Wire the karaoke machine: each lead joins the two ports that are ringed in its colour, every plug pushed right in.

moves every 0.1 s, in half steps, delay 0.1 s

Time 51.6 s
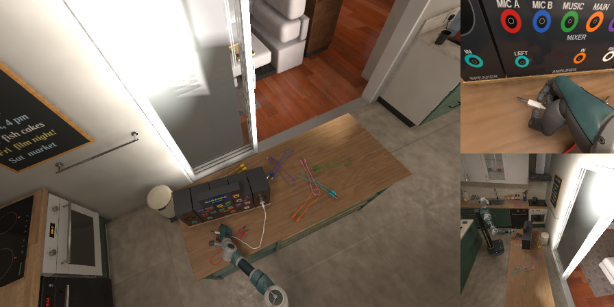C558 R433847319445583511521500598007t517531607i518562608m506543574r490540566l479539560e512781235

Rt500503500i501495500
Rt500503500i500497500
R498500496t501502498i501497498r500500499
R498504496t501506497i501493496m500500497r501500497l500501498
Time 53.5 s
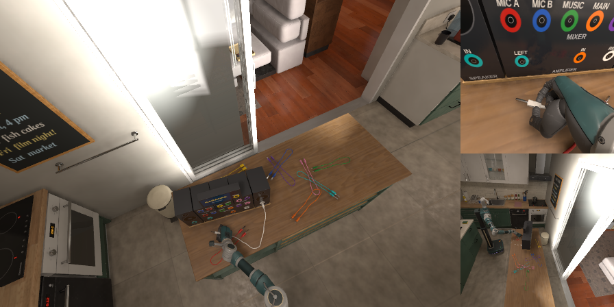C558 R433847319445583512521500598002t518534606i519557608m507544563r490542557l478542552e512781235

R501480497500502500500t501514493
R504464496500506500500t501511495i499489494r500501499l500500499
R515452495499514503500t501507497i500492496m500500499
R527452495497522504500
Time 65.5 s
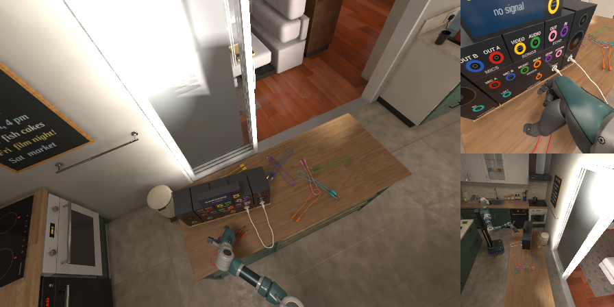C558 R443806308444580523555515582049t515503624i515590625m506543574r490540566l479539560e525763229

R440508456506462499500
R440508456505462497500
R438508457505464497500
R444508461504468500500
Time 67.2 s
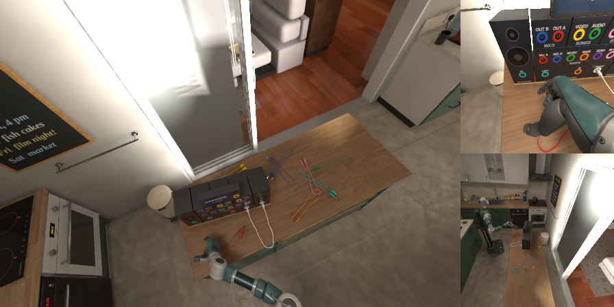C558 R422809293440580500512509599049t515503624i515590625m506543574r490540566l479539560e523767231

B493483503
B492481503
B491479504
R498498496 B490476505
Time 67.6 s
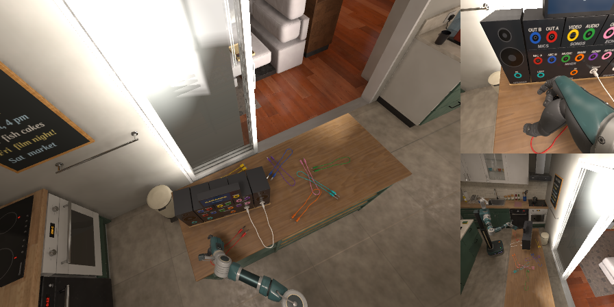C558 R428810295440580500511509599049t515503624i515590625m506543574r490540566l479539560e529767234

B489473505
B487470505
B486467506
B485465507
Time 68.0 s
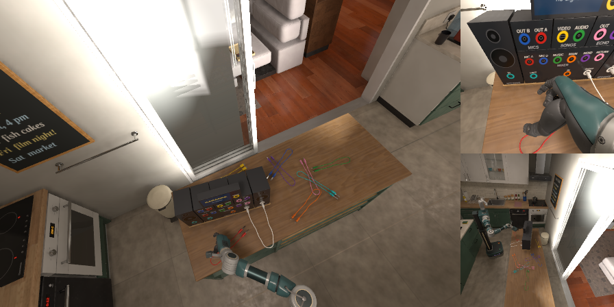C558 R436810298440580499510509599049t515503624i515590625m506543574r490540566l479539560e539767238

B485463507
B484461507
B483459507
B482457508
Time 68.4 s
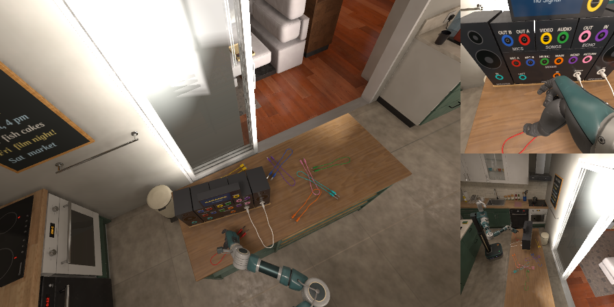C558 R449810302440580498508509599049t515503624i515590625m506543574r490540566l479539560e552767244

B481455508
B481453509
B480451509
B480450509
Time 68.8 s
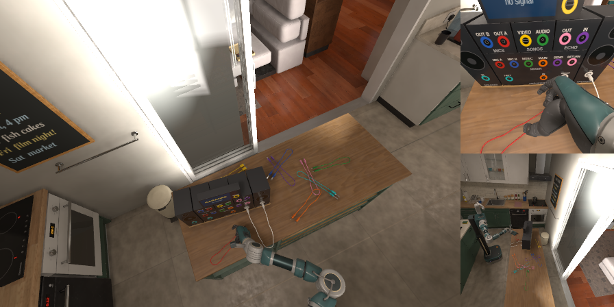C558 R464809308440580496506509599049t515503624i515590625m506543574r490540566l479539560e569767252

B479449509
B479448509
B478446510
B478446510
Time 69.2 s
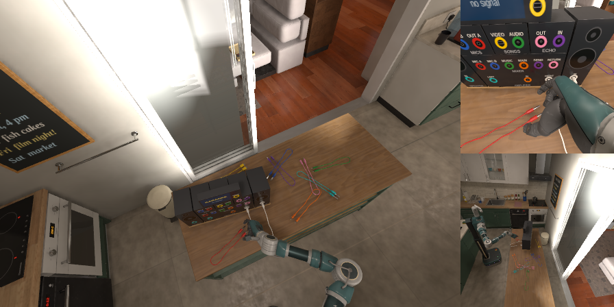C558 R481810315440580495503509600049t515503624i515590625m506543574r490540566l479539560e587767262

B477445510
B477445510
B477444510
B478445510
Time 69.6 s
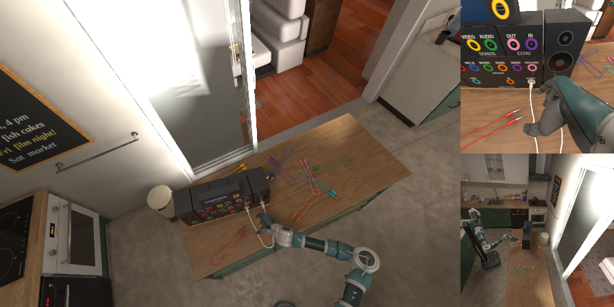C558 R499810322440580493500509600049t515503624i515590625m506543574r490540566l479539560e607767273

B478445510
B477445510
B477445510
B478445510
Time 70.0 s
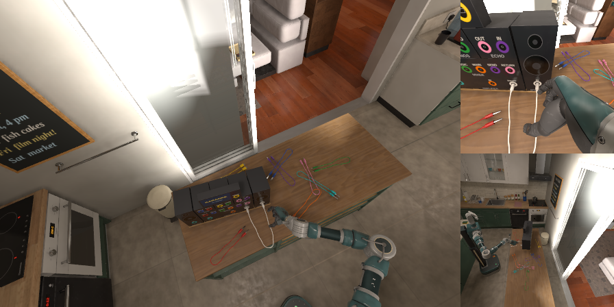C558 R517810331441580491497509600049t515503624i515590625m506543574r490540566l479539560e626767285

B478446510
B478447510
B479448510
B480450509
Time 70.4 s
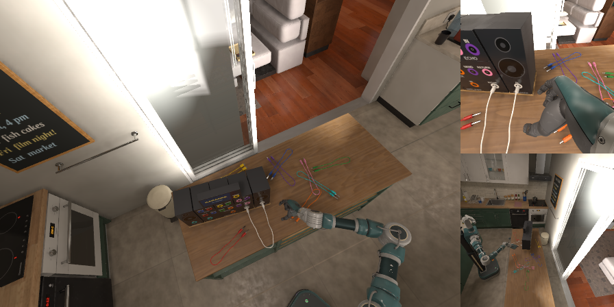C558 R534810340441580490494509599049t515503624i515590625m506543574r490540566l479539560e645767297

B480451509
B480452509
B481454509
B481456508
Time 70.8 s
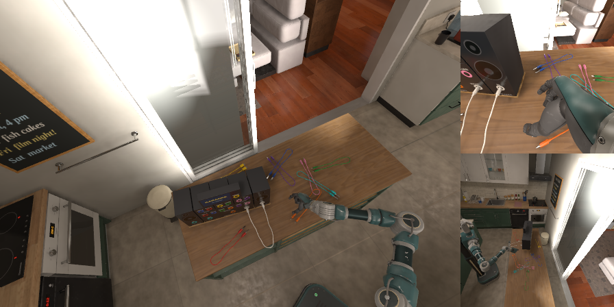C558 R550810348441580488492509599049t515503624i515590625m506543574r490540566l479539560e661767308

B482458507
B483459507
B485461507
B485464507
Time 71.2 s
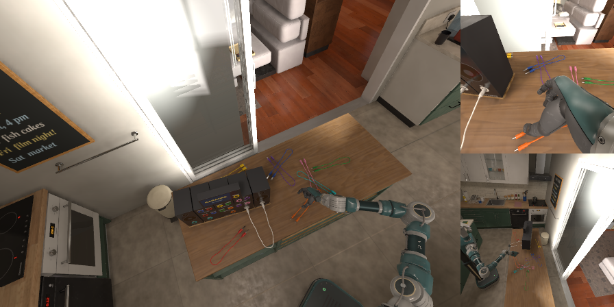C558 R564809356441580487490509599049t515503624i515590625m506543574r490540566l479539560e676767318

B486467506
B487469506
B488471505
B489474505
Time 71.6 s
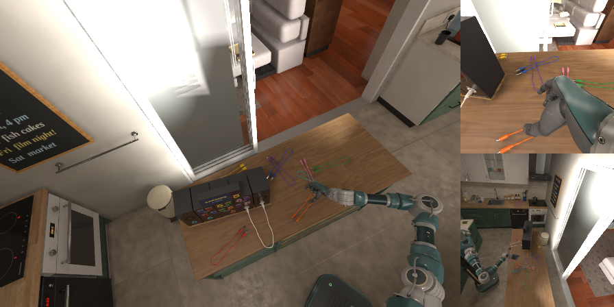C558 R574809362442580486488509599049t515503624i515590625m506543574r490540566l479539560e687767327

B491477504
B492480504
B493482503
B494485503
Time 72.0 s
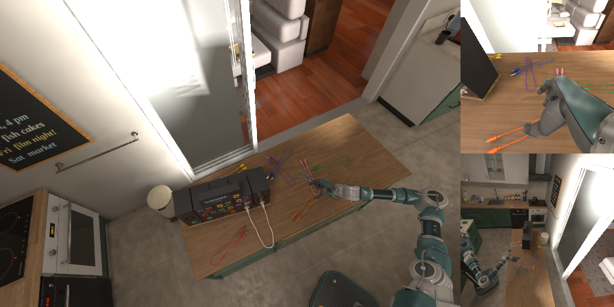C558 R581810367442580485487509599049t515503624i515590625m506543574r490540566l479539560e695767333

B495488502
B496492502
B497495501
hold
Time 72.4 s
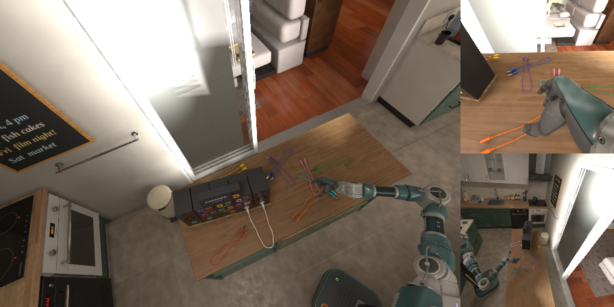C558 R585810369442580485486509599049t515503624i515590625m506543574r490540566l479539560e699767336

hold
hold
R496502493500496500500
R490508485502492499500
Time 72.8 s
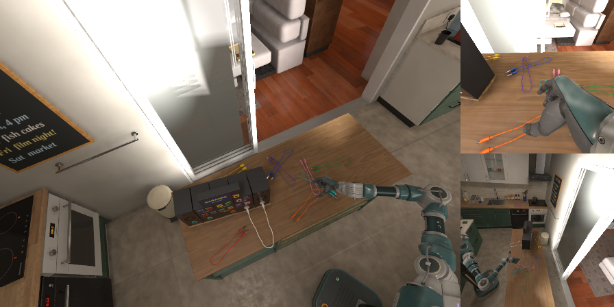C558 R585809369442580485486509599049t515503624i515590625m506543574r490540566l479539560e699767336

R480516474504484500500
R470522463504476500500
R461532454504470500500
R455540446504466500500
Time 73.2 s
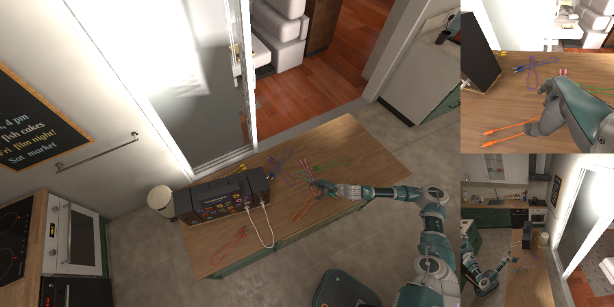C558 R582813365444580480475507597049t515503624i515590625m506543574r490540566l479539560e697769337

R452548444506464499500
R452552444506464499500
R452558444504464500500
R453558443504466500500
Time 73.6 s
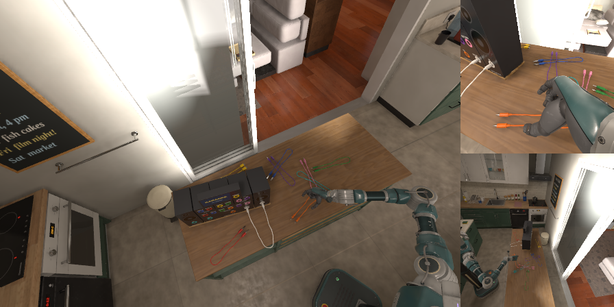C558 R572822354451582470452503588049t515503624i515590625m506543574r490540566l479539560e691777338

R458556447504468500500
R461550454504472500500
R472536467503480501500
R484524477503488501500
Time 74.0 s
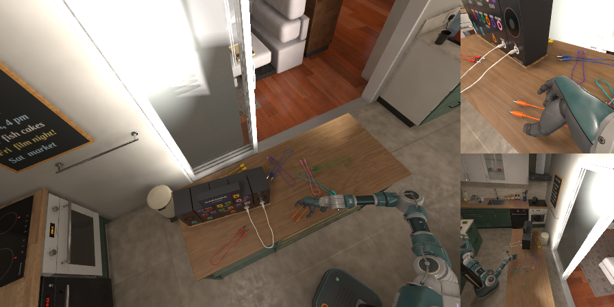C558 R564834344458583462434501575049t515503624i515590625m506543574r490540566l479539560e683784338

R494510487
hold
R499498498500500500500
hold
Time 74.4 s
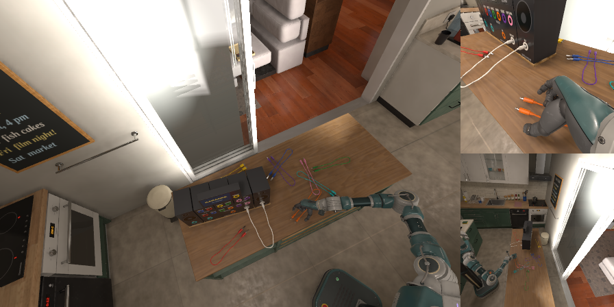C558 R562837341460583461430500571049t515503624i515590625m506543574r490540566l479539560e681787338

hold
R513500487
R526504476
R534510470
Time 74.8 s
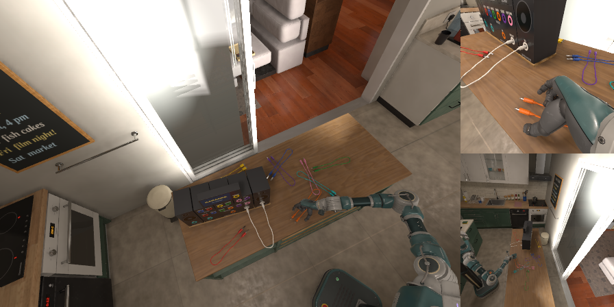C558 R562837340460583460430500571049t515503624i515590625m506543574r490540566l479539560e681786338

R534514470
R522516478
R510516488
R501510497
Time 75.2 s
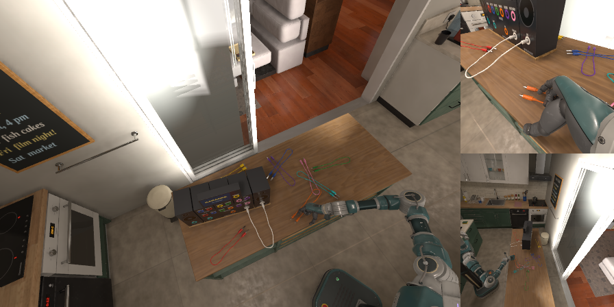C558 R568840335460583461430500571049t515503624i515590625m506543574r490540566l479539560e687785337

hold
hold
hold
R500500496
R500504496
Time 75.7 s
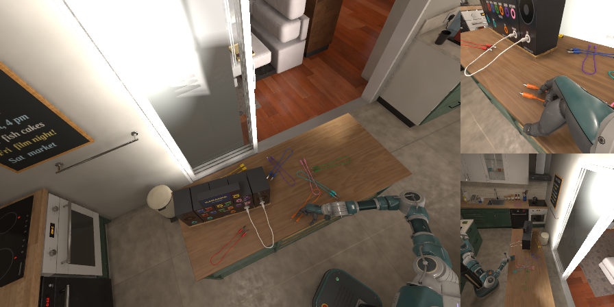C558 R569841335460583460430500571049t515503624i515590625m506543574r490540566l479539560e687786337

R501506497
R501506497
R501506497
R501508497
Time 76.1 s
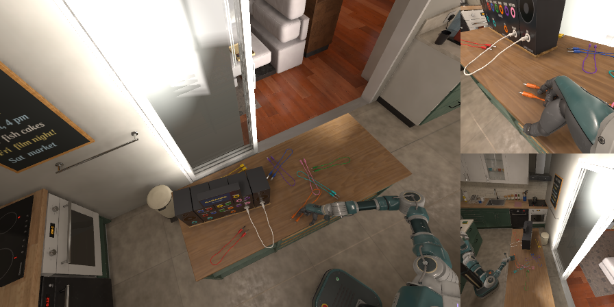C558 R569842335460583460430500571049t515503624i515590625m506543574r490540566l479539560e687786336

R501508497
R501498497
hold
hold
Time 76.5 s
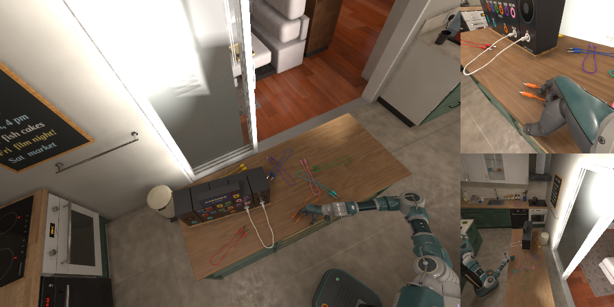C558 R569843335460583461430500571049t515503624i515590625m506543574r490540566l479539560e687787336

hold
hold
hold
R494498492
R483496488502500499500
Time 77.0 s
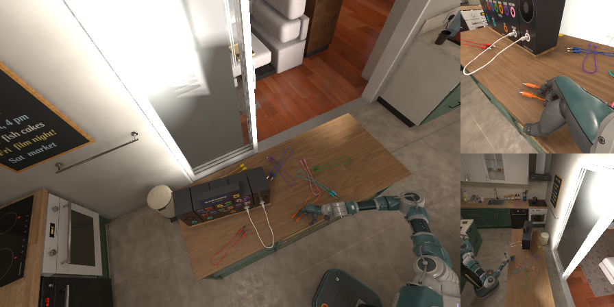C558 R569843335460583460430500571049t515503624i515591625m506543574r490540566l479539560e687786336

R471496492
R464496500
R462498501
R465500502
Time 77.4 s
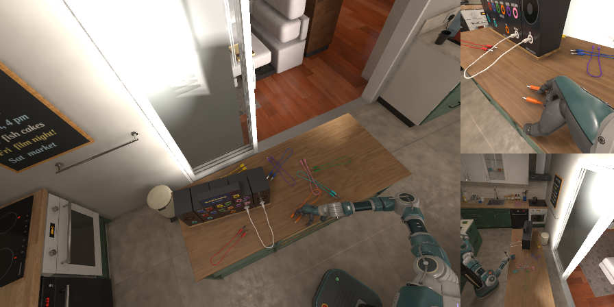C558 R563842335461583461430500571049t515503624i515590625m506543574r490540566l479539560e682789337

R478498500
hold
R499498498
hold
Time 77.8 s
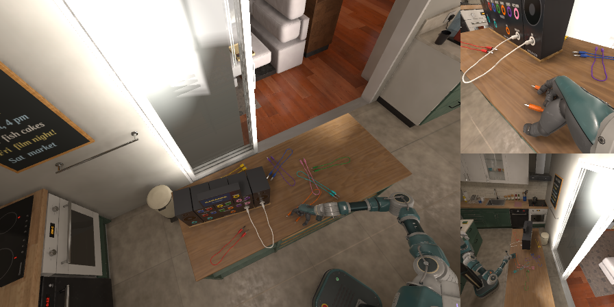C558 R559842335461583461430500571049t515503624i515590625m506543574r490540566l479539560e678791337

hold
Rt500503496i500494491
R499500498498500501500t500509489i501488482
Rt500512483i501490484
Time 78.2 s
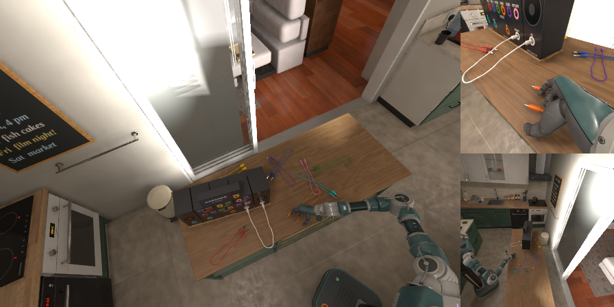C558 R559842335460583461430500571043t516506622i515584620m506543574r490540566l479539560e678792337

R501500497t500510486i501491491
Rt501510492i501490498
R501502497t501510498i501495500
R501504497t501504499i501495500
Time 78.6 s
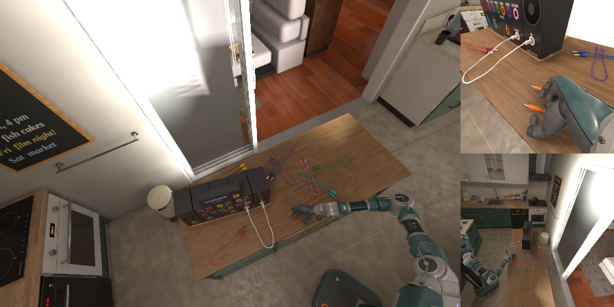C558 R559842335460583460430500571022t516520607i517571608m506543574r490540566l479539560e678792337

R501506497t500501500i500496500
R502504495
R502504495t500501500i500498500
R500504496t501504500
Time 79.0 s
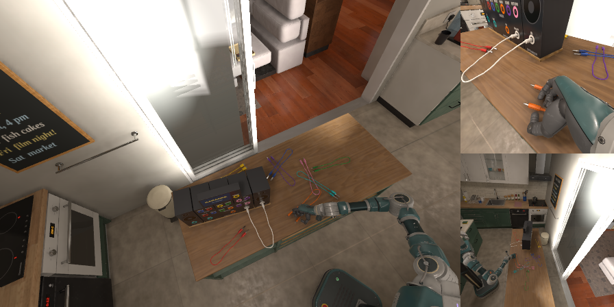C558 R559844335460583460430500571017t517523607i517567608m506543574r490540566l479539560e678792337

R501504497t500502499i500497499
R501504497t501508497i502491496m500500497r500500498l500500498
R501504497t500501500i500499500m501500500r500500501l501500500
R501504497t500500501i499503501m500500501r500500501l500500501
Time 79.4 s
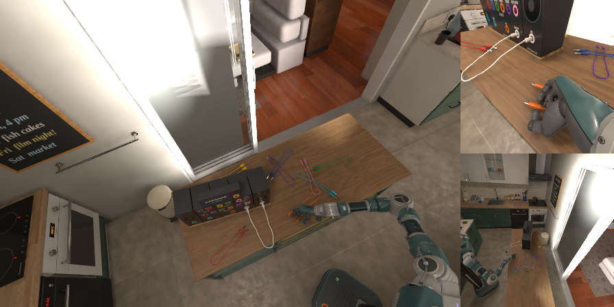C558 R559845335460583460430500571008t517529605i518562606m506543573r490540565l479539559e678792336

R501504497i499505502l500500501
hold
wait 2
R500500496
R500502496
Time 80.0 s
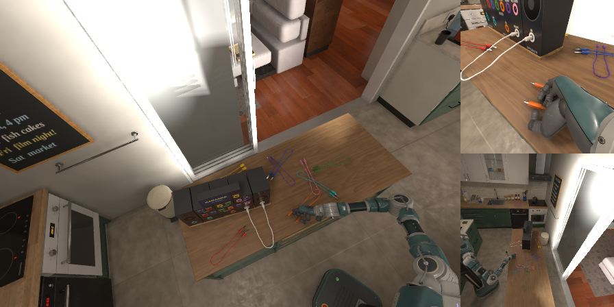C558 R559845335460583460430500571012t517527606i517566608m506543574r490540566l479539560e678793336

R501506497
R499508498
R501508497
R501508497
